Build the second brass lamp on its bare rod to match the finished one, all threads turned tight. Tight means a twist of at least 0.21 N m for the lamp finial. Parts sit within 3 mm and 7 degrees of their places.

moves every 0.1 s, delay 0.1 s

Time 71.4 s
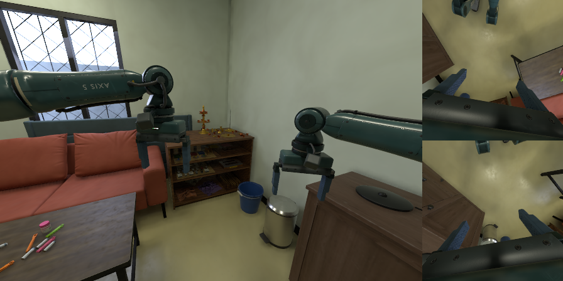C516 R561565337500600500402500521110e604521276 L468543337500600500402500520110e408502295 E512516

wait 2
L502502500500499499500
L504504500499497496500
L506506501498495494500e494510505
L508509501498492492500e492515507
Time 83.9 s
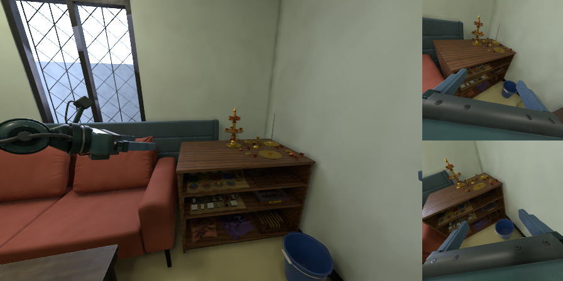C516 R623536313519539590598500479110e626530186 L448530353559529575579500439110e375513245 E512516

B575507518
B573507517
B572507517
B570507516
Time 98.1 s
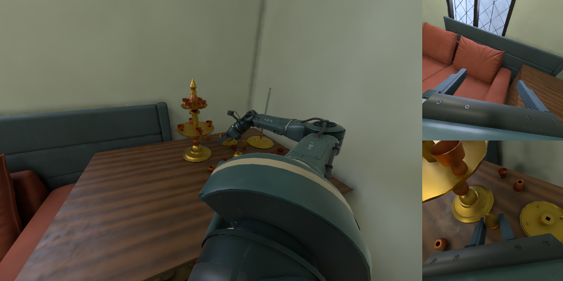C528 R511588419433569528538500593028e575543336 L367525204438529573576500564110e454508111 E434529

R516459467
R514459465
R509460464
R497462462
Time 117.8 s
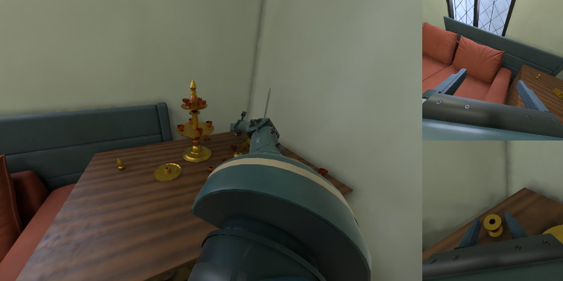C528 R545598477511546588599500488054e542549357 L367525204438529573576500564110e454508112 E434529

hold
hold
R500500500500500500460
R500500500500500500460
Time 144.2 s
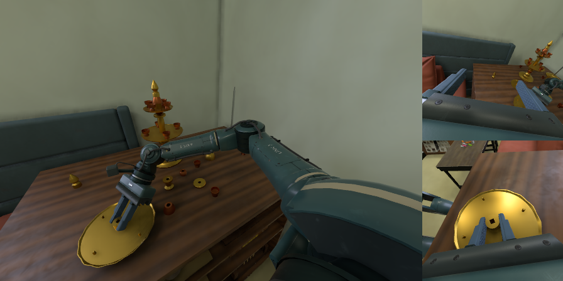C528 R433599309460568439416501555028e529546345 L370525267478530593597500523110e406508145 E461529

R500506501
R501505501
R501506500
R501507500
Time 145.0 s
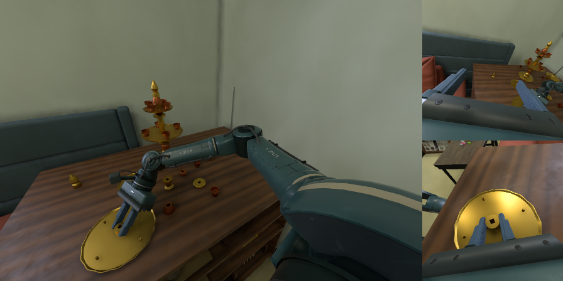C528 R432604309460568439416500555028e528550345 L370525267478529593597500523110e406508145 E461529

hold
R500506500500500500515
R500505500
R500500500
R501489500500501500500
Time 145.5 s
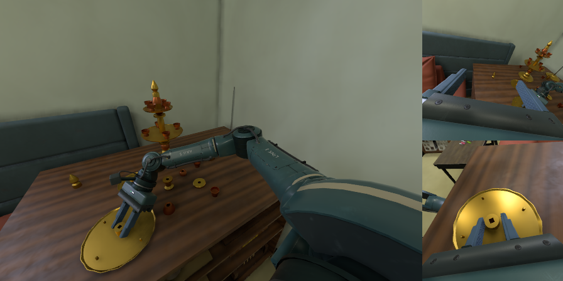C528 R432605309460568439416500555041e528550345 L370525267478529593597500523110e406508145 E461529

R505480503500503500500e507486502
R510477509500505500500e516482503 Le500500500
R519479518500510500500
R527484525500515499506
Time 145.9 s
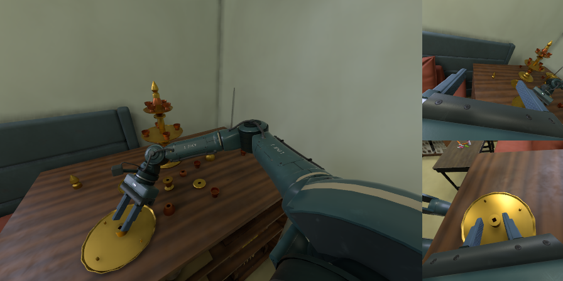C528 R435597311456568442420500560043e532545346 L370525267478529593597500523110e406507145 E461529

R532485530500518500500
R534488532500519500500
R535489533500519500500
R535488532500519500500
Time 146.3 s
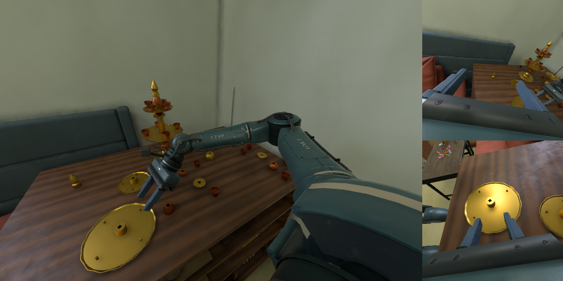C528 R449591324442569455438500579049e552540346 L370525267478529593597500523110e406508145 E461529

R535488533499519500500
R535489533499519500500e544494483
R535489534500519499500
R535489533500519499500
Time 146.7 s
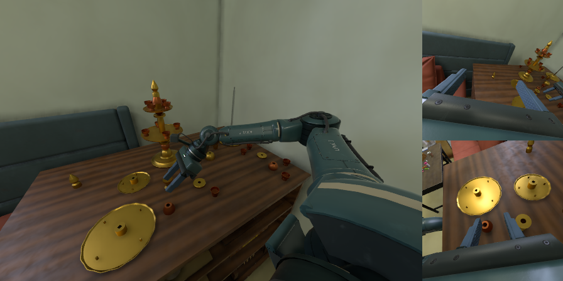C528 R464586339432568473464500593049e573538340 L370525267478529593597500523110e406508145 E461529

R536491532500519500500
R536493533500519500500
R536494533500519500500
R536495534500519500500
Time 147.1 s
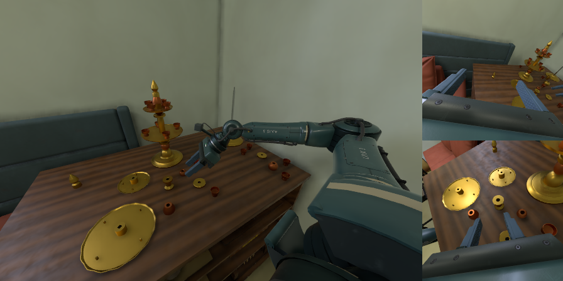C528 R479582353427568493491500600049e588540330 L370525267478529593597500523110e406508145 E461529

R536496534500519499500
R536498533500519499500
R537499533501519500500
R538501533500519500500
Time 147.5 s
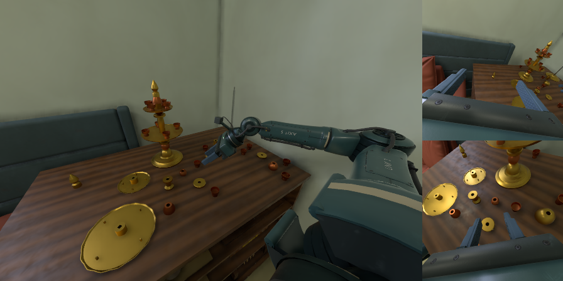C528 R495581367428568514520500598049e598543322 L370525267478529593597500523110e406508145 E461529

R538502534500520500500
R538504534500520499500
R539504533500519499500
R539504533501519500500e506506489
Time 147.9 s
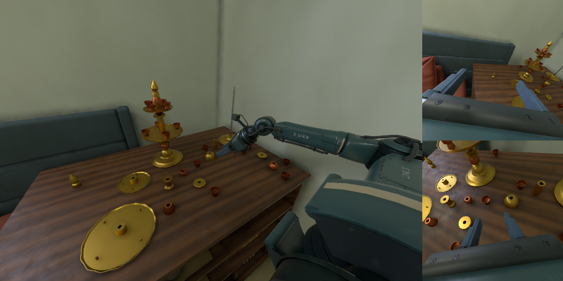C528 R511581382436569534547500588049e604545315 L370525267478529593597500523110e406508145 E461529

R539505533501519500500e505506492
R539505533500520500500e504505493
R539505532500520500500
R539504532500519500500
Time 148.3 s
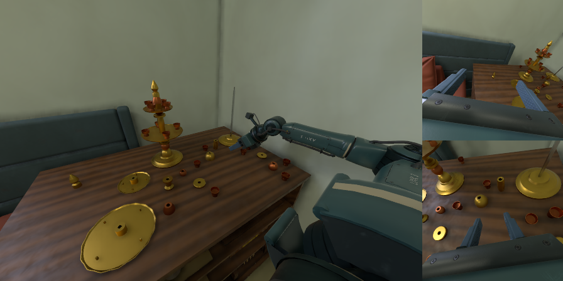C528 R528584396448568551570500571049e606547311 L370525267478529593597500523110e406508145 E461529

R536506530500517499500
R532509527500516499500
R521514521501511500500
R511519515501506500500
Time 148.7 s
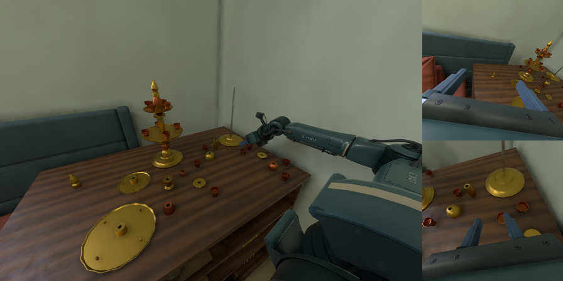C528 R543587408462569562585500552049e606547311 L370525267478529593597500523110e406508145 E461529

R503516509500503499500
R500511504
R499505501
hold
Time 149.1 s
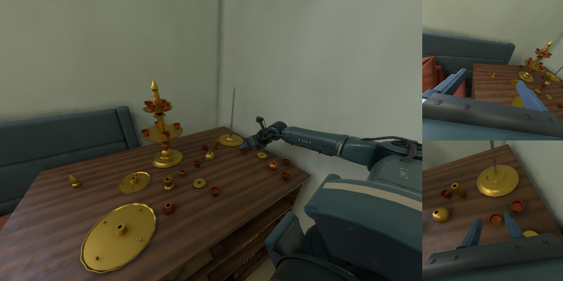C528 R544593412465569563587500549049e604546314 L370525267478529593597500523110e406508145 E461529

hold
R499503502
R499507505
R498513508
R498516509
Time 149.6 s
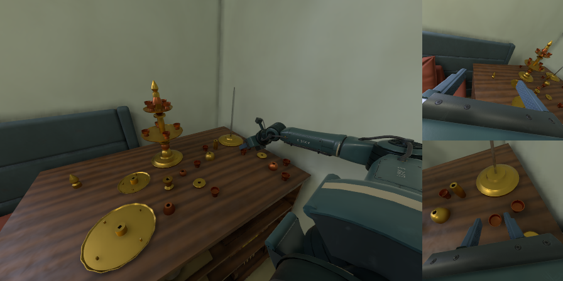C528 R543594413464569564587500549049e603546315 L370525267478529593597500523110e406508145 E461529

R498517507
R499516503
R500512501
R501508500
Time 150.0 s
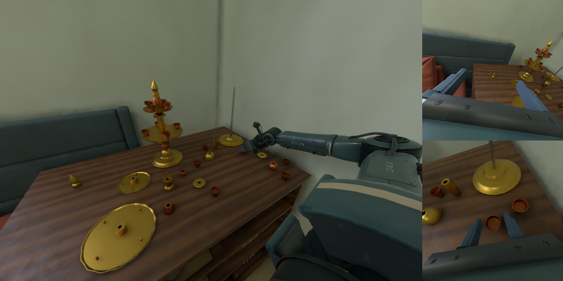C528 R543601415464569563587500549049e601545318 L370525267478529593597500523110e406508145 E461529

hold
hold
hold
R500500500500500500460
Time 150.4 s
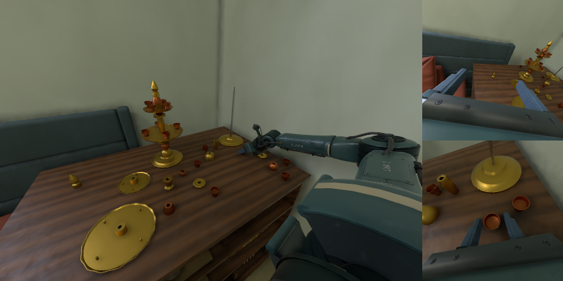C528 R543603415464569563587500549049e600545319 L370525267478529593597500523110e406508145 E461529

R500500500500500500460
R500500500500500500460
R500500500500500500463
hold
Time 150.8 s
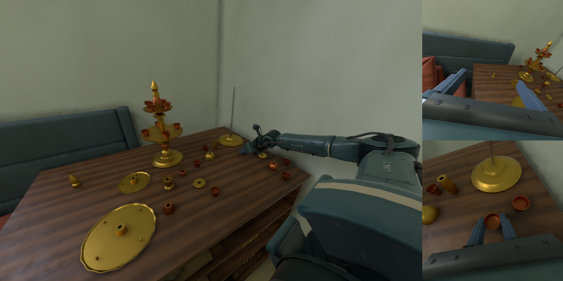C528 R543603415464569563587500549032e600545319 L370525267478529593597500523110e406508145 E461529

hold
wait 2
R500494500
R499486498
R497477491500496500500
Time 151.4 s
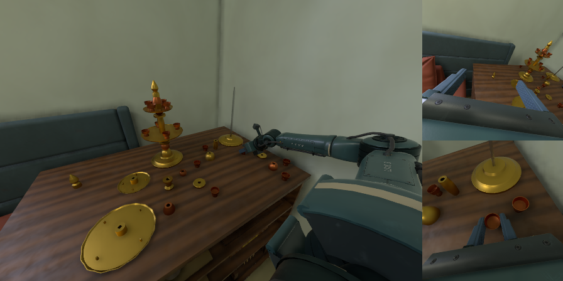C528 R543602415464569563587500549032e601545319 L370525267478529593597500523110e406508145 E461529

R494474483500492500500
R491482472500486501500e512507482
R488494463500482501500e514509479
R488500459500480500500e512509480
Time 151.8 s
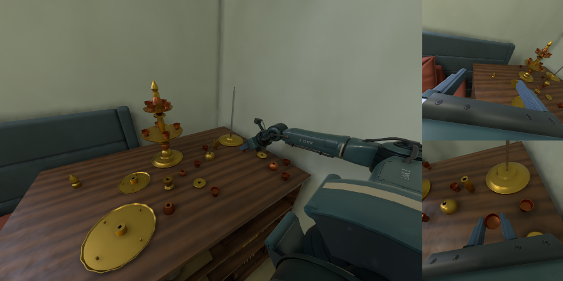C528 R540593406455568558579500561032e605546313 L370525267478529593597500523110e406508145 E461529

R488501458500480500500e511508480
R487501457499480501500e509508482
R488502457499480500500e508507483
R488501458500480500500e508508482
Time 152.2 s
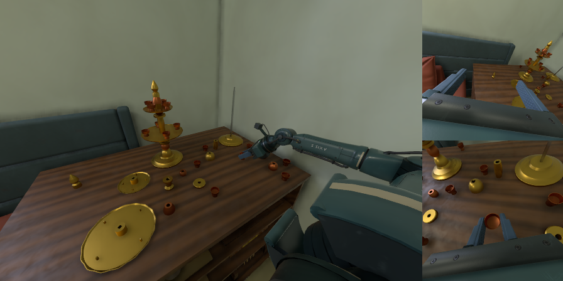C528 R535593388441568543558500581032e610550304 L370525267478529593597500523110e406508145 E461529

R489501457500480501500
R489501457499480501500
R489501457499480500500
R489501457500480500500
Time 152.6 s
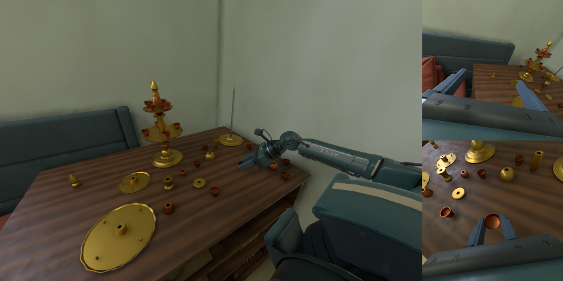C528 R530594370431568524533500595032e613553297 L370525267478529593597500523110e406508145 E461529

R490501457500480500500e502508490
R490501457499480500500
R490500458499480500500
R491501460499481500500
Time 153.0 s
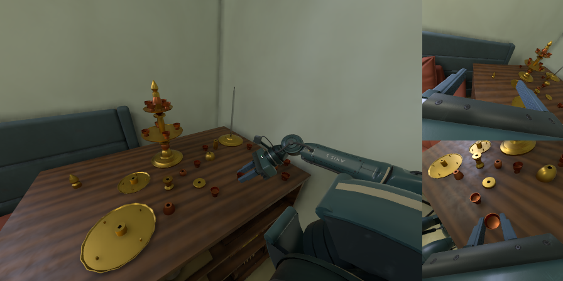C528 R527594354427568506508499600032e614555293 L370525267478529593597500523110e406508145 E461529

R492501464500484501500
R494506472500487501500
R496511481499491500500
R498512490499495500500
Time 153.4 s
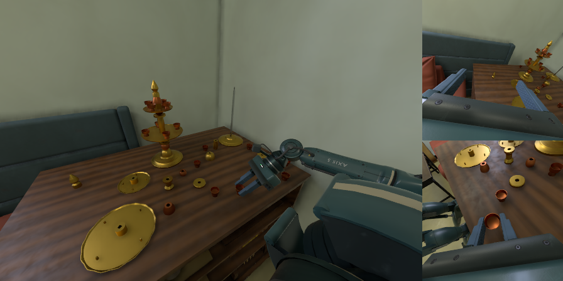C528 R523596338428568487482500598032e615555291 L370525267478529593597500523110e406508145 E461529

R500510496e499503500
R500509499e499503500
R500508501e500502500
R500508501
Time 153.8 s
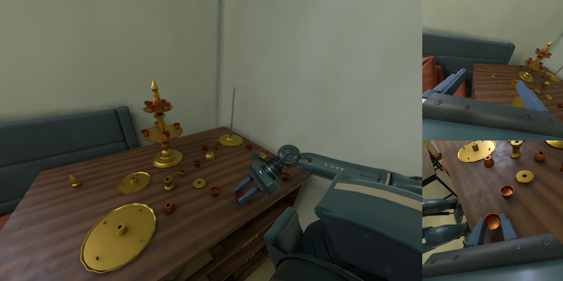C528 R523600337428568485479500598032e614556291 L370525267478529593597500523110e406508145 E461529

R500509500
R500508500
R500506500
R500503500
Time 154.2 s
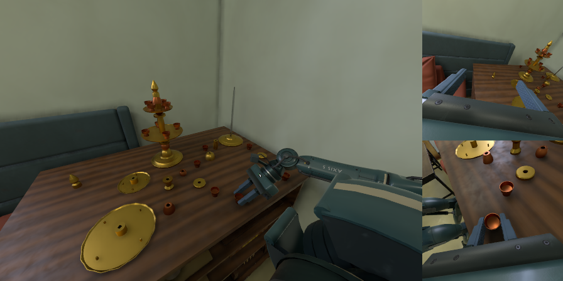C528 R523603337428568485479500598032e614556291 L370525267478529593597500523110e406508145 E461529

R501503500500500499500
hold
hold
R500503500500500500515
R500502500
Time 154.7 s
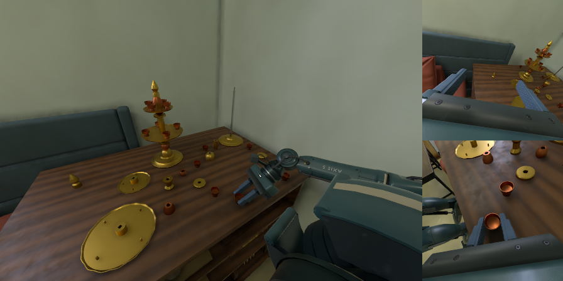C528 R523603337428568485479500598032e614555292 L370525267478529593597500523110e406508145 E461529

R500495501
R501487501500501500500
R502481505499503500500
R503479512500506500500
